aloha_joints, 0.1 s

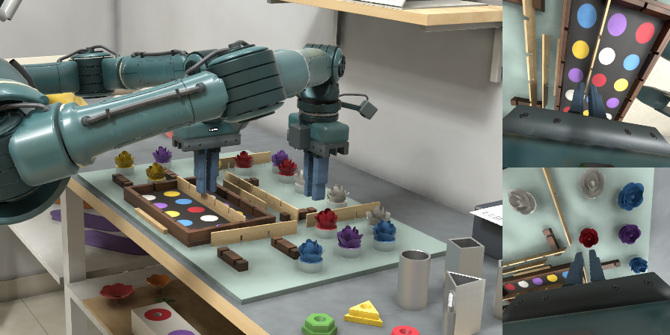R joints 110 27 -111 72 -69 85 -138, 559 -172 87, 0 0 -100, -3 -100 0, 13. L joints 88 15 -80 89 88 -99 -16, 456 12 57, 0 -1 -100, -100 -1 0, 10. Torso joints 249. Base. Camera -196 -1237 514, 49 82 -29, 86 -51 2
[1.531, 0.268, -1.389, 1.561, 1.534, -1.734, -0.278, 0.09, 1.922, 0.470, -1.941, 1.251, -1.205, 1.485, -2.409, 0.12, 0.249, 0.000, 0.000, 0.000]

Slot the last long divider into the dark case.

[1.578, 0.217, -1.366, 1.409, 1.549, -1.768, -0.373, 0.09, 1.921, 0.470, -1.941, 1.249, -1.205, 1.485, -2.410, 0.12, 0.249, 0.000, 0.000, 0.000]
